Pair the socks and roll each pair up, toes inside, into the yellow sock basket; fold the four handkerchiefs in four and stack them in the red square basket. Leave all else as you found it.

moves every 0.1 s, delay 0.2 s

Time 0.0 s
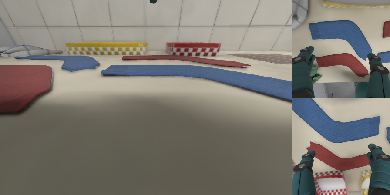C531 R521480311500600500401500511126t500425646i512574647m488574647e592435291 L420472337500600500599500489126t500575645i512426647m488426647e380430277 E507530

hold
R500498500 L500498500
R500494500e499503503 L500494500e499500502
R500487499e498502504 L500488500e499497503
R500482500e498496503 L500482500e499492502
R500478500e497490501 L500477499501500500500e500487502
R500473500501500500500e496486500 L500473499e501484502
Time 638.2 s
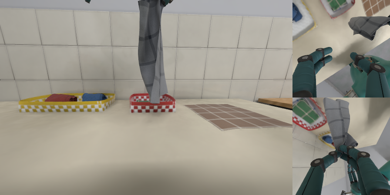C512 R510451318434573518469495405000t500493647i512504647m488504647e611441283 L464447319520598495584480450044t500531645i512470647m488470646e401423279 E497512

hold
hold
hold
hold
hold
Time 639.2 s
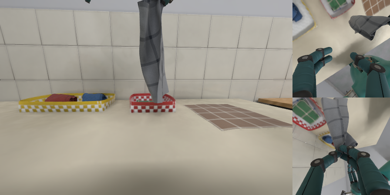C512 R510451318434573518469495405000t500493647i512504647m488504647e611441283 L464447319520598495584480450044t500531645i512470647m488470646e401423279 E497512

hold
hold
hold
hold
hold
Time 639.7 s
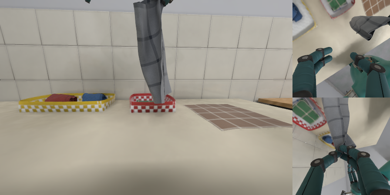C512 R510451318434573518469495405000t500493647i512504647m488504647e611441283 L464447319520598495584480450044t500531645i512470647m488470646e401423279 E497512

hold
hold
hold
hold
hold
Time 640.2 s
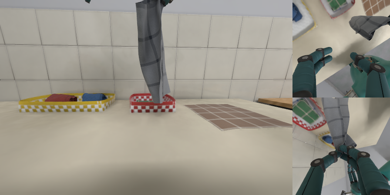C512 R510451318434573518469495405000t500493647i512504647m488504647e611441283 L464447319520598495584480450044t500531645i512470647m488470646e401423279 E497512

hold
hold
hold
hold
hold
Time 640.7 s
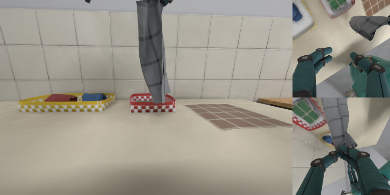C512 R510451318434573518469495405000t500493647i512504647m488504647e611441283 L464447319520598495584480450044t500531645i512470647m488470646e401423279 E497512

hold
hold
hold
L501500499498492499500
L502499498497485498500t500499500i500501500
L502499497497482498500m500501500
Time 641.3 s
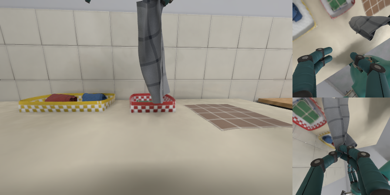C512 R510451318434573518469495405000t500493647i512504647m488504647e611441283 L464447319520598495585480451044t500531645i512470647m488470646e401423279 E497512

L502499496497482498500
L502499497497482498500
L501499497497482498500e495496493
L501499497497482498500m500501500
L502499496497483498500
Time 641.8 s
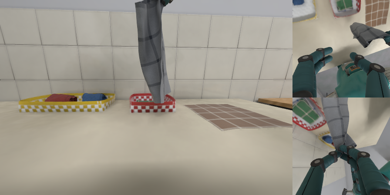C512 R510451318434573518469495405000t500493647i512504647m488504647e611441283 L465447317525597497595475482043t500530645i512471647m488471646e399422277 E497512

L502499497497483498500
L502499497497482498500t500499500
L502499497497482498500i500501500
L502499497497482498500
L502499497497482498500e496495492
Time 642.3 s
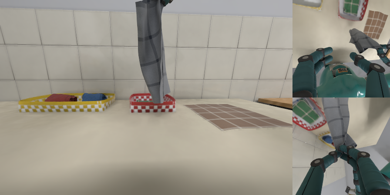C512 R510451318434573518469495405000t500493647i512504647m488505647e611441283 L466446316529596501594471516042t500530645i512471647m488471646e396421274 E497512

L501499497497483498500
L502499496497483498500m500501500
L502499497497482498500e496504499
Re501496497 L502499497497482498500
L502500497497482498500m500499500
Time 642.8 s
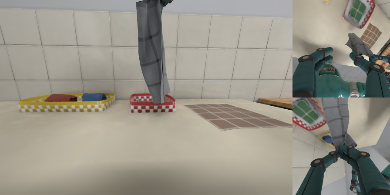C512 R510451318434573518469495405000t500493647i512504647m488505647e611441283 L468445314532595505583470547041t500529645i512472647m488472646e394419271 E497512

L503500496497483498500t500496499i500503499m500502500e498501499
L504501497497483498500t500499500i500501500m500500501e498504502
L504501498497486497500t500496499i500503499m500503499e498503501
L504501499498489497500t500501500i500500501m500501500
L503501499498491496500
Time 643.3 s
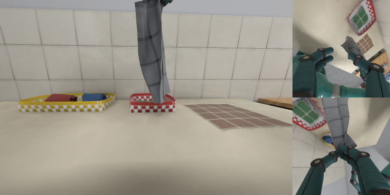C512 R510451318434573518469495405000t500493647i512504647m488505647e611440282 L469445313533594511562470573038t500527645i512473646m488472647e393420270 E497512

L503501498499491496500
L503501498499491496500e496504499
L504501498498491497500
L504502499498491496500e497505502
L504502499499491496500
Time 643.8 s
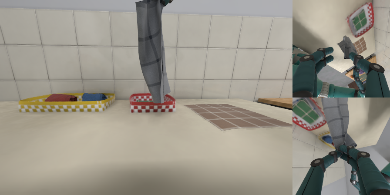C512 R510451318434573518469495405000t500493647i512504647m488505647e611440282 L471446312537592514546469583038t500528645i512473647m488473646e391421269 E497512

L504502499498491496500
L504502498498491496500i500501499
L504501498498491497500t500499500
L504501498499491497500
L505502498499491496500
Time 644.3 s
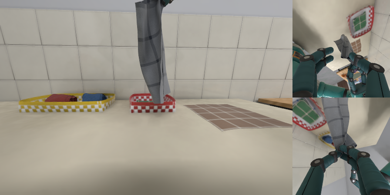C512 R510451318434573518469495405000t500493647i512504647m488505647e611440282 L473447311541590518529469591038t500528645i512474647m488473646e389423269 E497512

L504502498498491496500
L504502499498491496500
L504502499499491496500
L504502498499491497500
L504502498498491497500
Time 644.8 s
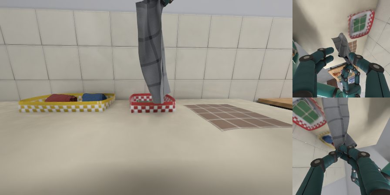C512 R510451318434573518469495405000t500493647i512504647m488505647e611440282 L476448310543587522511470595036t500527645i512474646m488473646e388423268 E497512

L505502498498491496500e499504502
L505501499498491496500e499505503
L504502499498491496500
L504502498499491496500t500501500
L504502498499491496500t500497500i500502500m500503500
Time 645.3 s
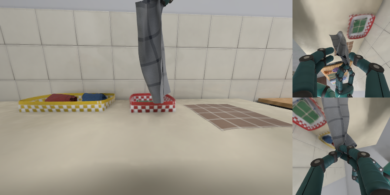C512 R510451318434573518469495405000t500493647i512504647m488505647e611440282 L478449310545585527493473596036t500527645i512474646m488473646e387423268 E497512

L505501498498491497500t500501500i500499500m500500501
L505501499498491497500t500497500i500502500m500502500
L505502498498491496500t500501501i500499501m500499500
L504502498499491496500
L504502498499491496500i500499500e500503503
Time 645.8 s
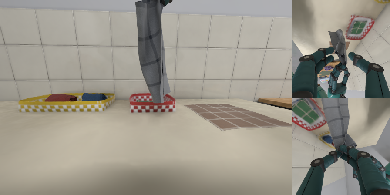C512 R510451318434573518469495405000t500493647i512504647m488505647e611440282 L481449309545583532475477594034t500526645i512475646m488475647e387422267 E497512

L504502498498491497500e501503505
L504502499498491497500
L505502499499491496500
L505502498499491496500m500501500
L504502498498491496500
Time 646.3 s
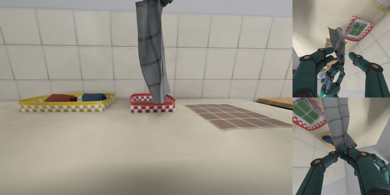C512 R510451318434573518469495405000t500493647i512504647m488505647e611440282 L483451308545581538458482589036t500527646i512474646m488474647e388423267 E497512

L504501498498491496500
L505501499498491497500e504502506
L505502499499491497500e504502507
L505503498498491496500
L504501498498491496500
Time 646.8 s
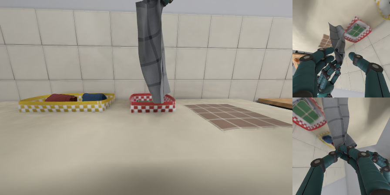C512 R510451318434573518469495405000t500493647i512504647m488505647e611440282 L486451307543579543442488581036t500527646i512474646m488475647e389422268 E497512

L504502498499491497500
L505502498499491497500
L505502498498491496500
L504502499498491496500e505499504
L504501499499491496500e506502507
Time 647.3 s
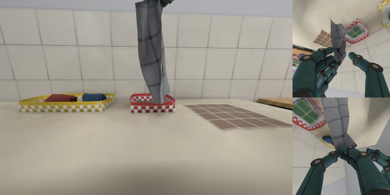C512 R510451318434573518469495405000t500493647i512504647m488505647e611440282 L488452307541578548429494570036t500527646i512474646m488475647e391421269 E497512

L504502498499492497500e507501507
L503501499499495498500
hold
L500500500
hold
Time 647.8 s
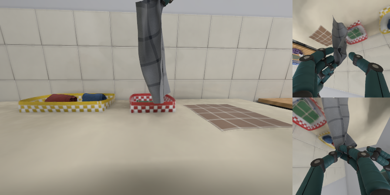C512 R510451318434573518469495405000t500493647i512504647m488505647e611440282 L490453306539576551420500560036t500527646i512474646m488475647e394421272 E497512

hold
L501502501t500499500i500501500m500501500
L502504503i500500501
L503507504t500495499i500503500m500503500
L503508504t500498500i500502500m500501500
L503508504
L503509505t500499500m500501500
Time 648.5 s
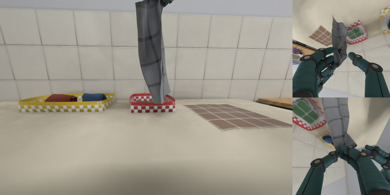C512 R510451318434573518469495405000t500493647i512504647m488505647e611440282 L491455307539576551420500560034t500526646i512475647m488476647e395421273 E497512

L504509505t500500499i500501500
L504509505t500499500
L503508504i500501500
L503508504
L503507503i500501500
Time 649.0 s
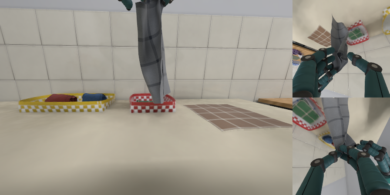C512 R510451318434573518469495405000t500493647i512504647m488505647e611440282 L492459310539576551420500560030t500524645i512477647m488477647e396423275 E497512

L503505503
L501503502
hold
hold
Lt500495500i500504500m500504500
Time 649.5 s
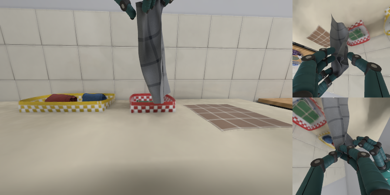C512 R510451318434573518469495405000t500493647i512504647m488505647e611440282 L494462311539577551420500560029t500523646i512478647m488477647e397424277 E497512

Li500505500m500505500
Lt500495500i500505500m500505500
Lt500495500i500505500m500505500
Lt500495500i500505500m500505500
Lt500495500i500505500m500505500
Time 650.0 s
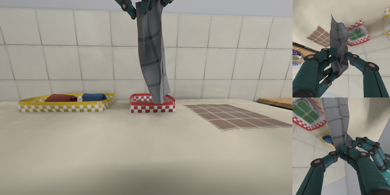C512 R510451318434573518469495405000t500493647i512504647m488505647e611440282 L494463311539576551420500560019t500518646i512482647m488482647e397424277 E497512

Lt500495500i500505500m500505500
Lt500495500i500505500m500505500
Lt500495500i500505500m500505500
Lt500495500i500505500m500505500
Lt500495500i500505500m500505500
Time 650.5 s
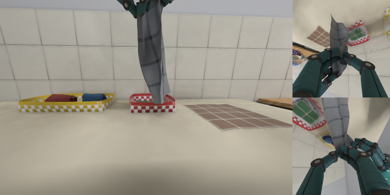C512 R510451318434573518469495405000t500493647i512504647m488505647e611440282 L494463311539576551420500560005t500511646i512489647m488489647e397424277 E497512

Lt500495500i500505500m500505500
Lt500494500i500506500m500506500
Li500507499m500507499
Lt500494497i500505498m500505498
Lt500486493i500511495m500511495
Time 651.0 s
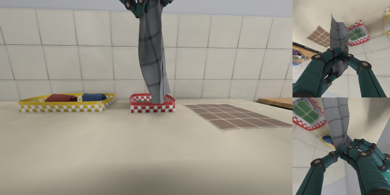C512 R510451318434573518469495405000t500493647i512504647m488505647e611440282 L494463311539576551420500560000t500507647i512493648m488493648e397424277 E497512

Lt500480489i500516492m500516492
Lt500478489i500517492m500518492
Lt500479489
Lm500517492
hold
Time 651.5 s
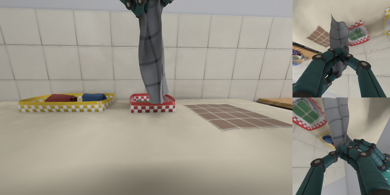C512 R510451318434573518469495405000t500493647i512504647m488505647e611440282 L494463311539576551420500560000t500505647i512495648m488494648e397424277 E497512

hold
hold
L498501499
L496502498
L495502498
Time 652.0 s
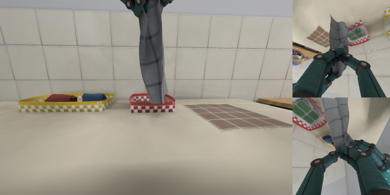C512 R510451318434573518469495405000t500493647i512504647m488505647e611440282 L494463311539576551420500560000t500504646i512501645m488494648e397424277 E497512

L495501499
L496501499
L496501499
L495502498
L495502498
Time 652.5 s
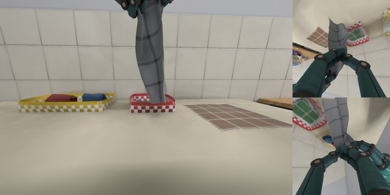C512 R510451318434573518469495405000t500493647i512504647m488505647e611440282 L491463310539576551420500560000t500504646i512501645m488494648e395425276 E497512

L496502498
L496501499
L495501499
L495502498
L495502498
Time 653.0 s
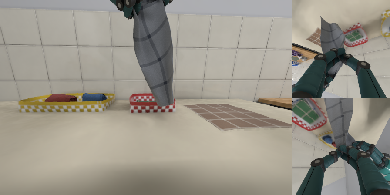C512 R510451318434573518469495405000t500493647i512504647m488505647e611440282 L489464310539576551420500560000t500504646i512501645m488494648e393426275 E497512

L495502498
Rt500515492m500488494 L495502498
L495502499
hold
hold
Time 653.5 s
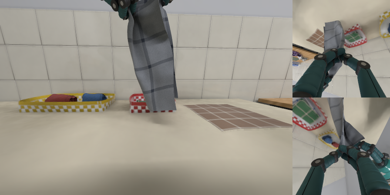C512 R510451318434573518469495405000t500495646i512503647m488506648e611440282 L486465309539576551420500560000t500503646i512501645m488493648e390427273 E497512

hold
hold
hold
hold
hold
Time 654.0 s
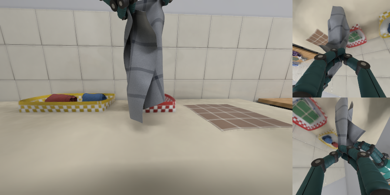C512 R510451318434573518470495405000t500495646i512503647m488506648e611440282 L486465309539576551420500560000t500503646i512501645m488493648e390427273 E497512

hold
L502500500t500484491i500508496m500516492
L503499501t500490495i500503498m500511495
R501499500498503497500 L497499501500503499500t500507499i500489501m500497498e494501494
R501498499496506494500 L489500499500506498500t500504499i500494501m500501498
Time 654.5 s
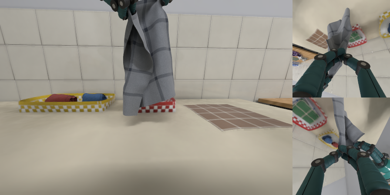C512 R510451318434573518469495405000t500495646i512503647m488506648e611440282 L487465309539576551420500561000t500503646i512501645m488493648e390427273 E497512

R500497499495507492500 L484500498500507497500t500513500i500485501m500493498
R500498499494507492500 L483500498500508497500t500507500i500493501m500498498
R501499499494508492500 L484500499500508497500t500512500i500488500m500489499
R501499499495508492500 L485500499500508497500t500504500i500496500m500496500
R500498499495507492500 L485500499500507498500t500510500i500489500m500489501
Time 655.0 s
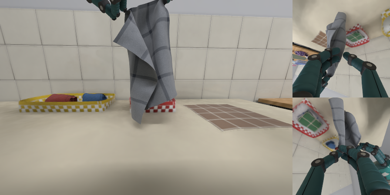C512 R510451318444581518459492409000t500495646i512503647m488506647e607437285 L480465308547575546428503569008t500514645i512489646m488488646e382431267 E497512

R500498499495507492500 L485501499500507498500t500504500i500495500m500495500
R501498499495507492500 L486503500500508498500t500510500i500488500m500489500
R501499499494507492500 L488504500500508497500m500492500
R500499499494507492500 L490505501501507497500t500506500
R500499499495507492500 L492507502501506497500
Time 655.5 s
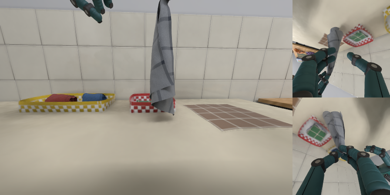C512 R511450317459590516445490417000t500496645i512503647m488505647e600431287 L473466308556573539438506579031t500525645i512477646m488476646e373437258 E497512

R500498499495508492500 L494509503501506497500
R501498500495508492500 L495510503501505496500t500501500
R501499500495507492500 L496511503501505496500
R500499500494507492500 L496512503501506497500
R500499499494507492500 L497512503502506497500
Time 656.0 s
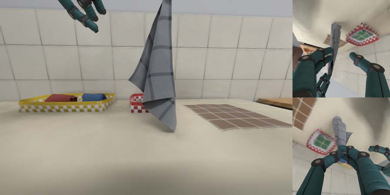C512 R512449317475596511433491426000t500496645i512503647m488505647e591426290 L469470309565568534448508585040t500529645i512472646m488472646e369441252 E497512

R500499499495507492500 L497511503502505497500
R500499499495507492500 L497511503501505497500
R500499500495508493500 L496511504501506497500
R500500501494509495500 L496512503501506496500
R500500500493510497500 L497512503501505496500t500501500i500499500m500499500
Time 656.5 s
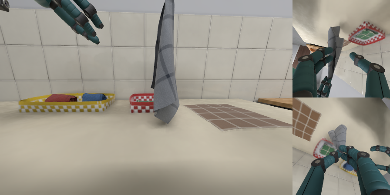C512 R512449316490599503423495436000t500496645i512503647m488505647e583423292 L468476310572563528458508590041t500529645i512472646m488472646e367445249 E497512

R500500499493511498500e494497500 L497512503501505497500
R500500500493511499500 L497511504502506497500
R500500500493511499500 L497511503502506497500
R500501500493511498500 L496512503501505497500
R499500500493511498500 L496512503501505497500
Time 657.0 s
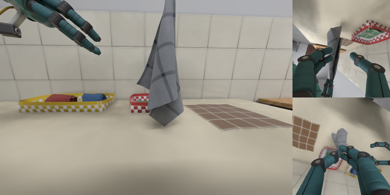C512 R512449316494600492412491453000t500496645i512503647m488504647e578421293 L466482312579558522468508594042t500530645i512471646m488471646e366448249 E497512

R499500500493512499500 L497511504501506497500
R499500500493512498500 L497511504501506497500
R500500500493511498500 L497512503501506496500m500499500e501503504
R500500500493511499500 L496512503502505496500e501505504
R500500500493511499500 L497511504502505497500e500508505
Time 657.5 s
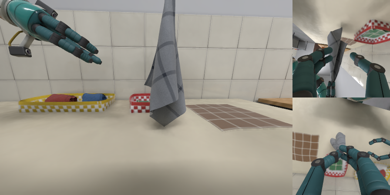C512 R512449315495598480404490474000t500496645i512503647m488504647e575422294 L464488313584553514479508597042t500530645i512471646m488471646e365451250 E497512

R500500500493511498500 L497512503501506497500e501508507
R499501500493511498500 L497511503501506497500
R499501500493511499500e499499500 L496511503501505497500
R500500500494511499500 L497512503502505497500
R500500500494511498500 L497512504502506497500
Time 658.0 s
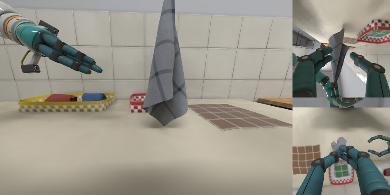C512 R512449315492595469401490496000t500496645i512503647m488504647e573423295 L463494315588547506489506599043t500530645i512471646m488471646e366454253 E497512

R500501500493511498500 L497512504501506497500t500501500i500499500
R500501500493511499500 L497511503501505496500
R500500500493512499500 L497510503501505496500
R500500500493512498500 L498507502501503498500
R500501500493511498500
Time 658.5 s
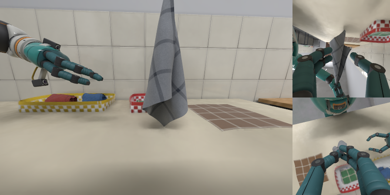C512 R512449315487590459402493518000t500496645i512503647m488504647e573423295 L461500316591541499500504600044t500531645i512470646m488471646e367460257 E497512

R500501499493511499500
R500500500493510499500
R500500500496506499500
hold
hold
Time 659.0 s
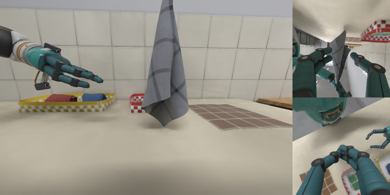C512 R511449315480585451407500537000t500496645i512503647m488503647e575425296 L461502317591540497502503600044t500531645i512470646m488471646e367461258 E497512

hold
hold
hold
hold
hold
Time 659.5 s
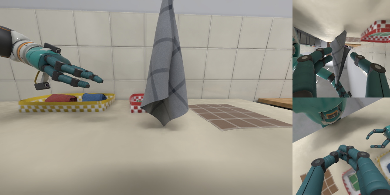C512 R511449315480585451407500537000t500496645i512503647m488503647e575425296 L461502317591540497502503600044t500531645i512470646m488471646e367461258 E497512

hold
hold
hold
hold
hold
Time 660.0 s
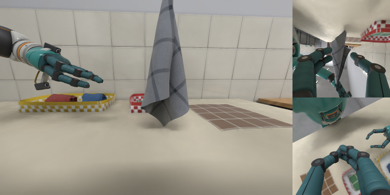C512 R511449315480585451407500537000t500496645i512503647m488503647e575425296 L461502317591540497502503600044t500531645i512470646m488471646e367461258 E497512

hold
hold
hold
hold
hold
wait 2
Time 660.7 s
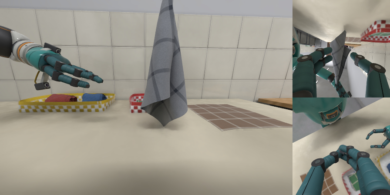C512 R511449315480585451407500537000t500496645i512503647m488503647e575425296 L461502317591540497502503600044t500531645i512470646m488471646e367461258 E497512

hold
hold
hold
hold
hold
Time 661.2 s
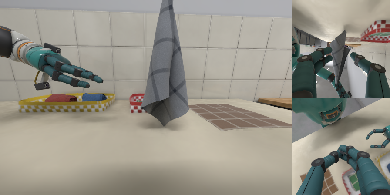C512 R511449315480585451407500537000t500496645i512503647m488503647e575425296 L461502317591540497502503600044t500531645i512470646m488471646e367461258 E497512

hold
R500500500500497500500
R499500500501493500500
R499500500501490500500e490497500
R499500499501489501500e490490496
R499500499502488501500e488483492
